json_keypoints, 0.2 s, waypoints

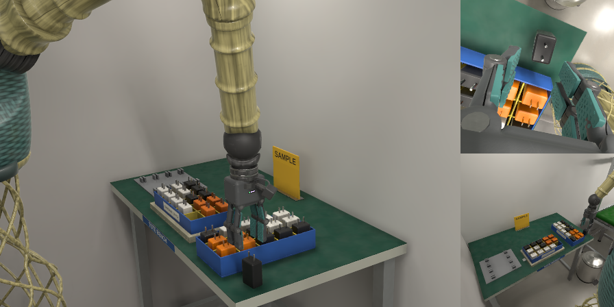R 383 -599 117, 0 0 -100, -96 28 0, 52. Base. Camera -500 -1354 674, 71 64 -29, 66 -75 -5
{"arm": {"points": [382.8, -599.2, 236.9, 417.0, -608.6, 116.8, 348.3, -588.8, 117.0]}, "base": [0.0, 0.0, 0.000]}

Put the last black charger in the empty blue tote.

{"arm": {"points": [374.1, -617.4, 231.4, 407.7, -627.2, 111.1, 339.0, -607.3, 111.6]}}
